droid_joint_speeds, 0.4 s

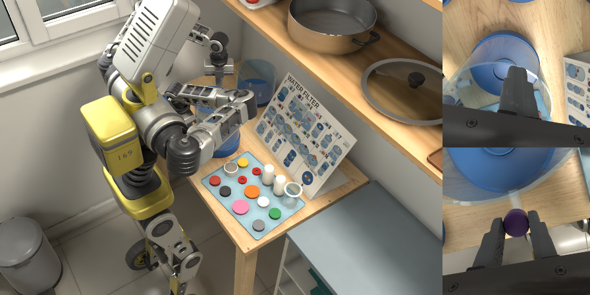R joints 82 -17 -109 97 -110 81 -56, 264 136 899, 21 -2 -98, -9 -100 0, 29. L joints 96 46 -106 103 92 -78 -65, 444 200 980, 0 0 -100, 85 -52 0, 0. Torso joints 476. Base. Camera -286 -911 2134, 36 55 -75, 83 -56 0

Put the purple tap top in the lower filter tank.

[-0.04, -0.03, -0.04, -0.01, -0.03, -0.01, 0.03, 1.00, -0.05, -0.02, -0.01, -0.02, -0.04, 0.04, 0.01, 1.00, 0.000, 0.000, 0.000, 0.000]
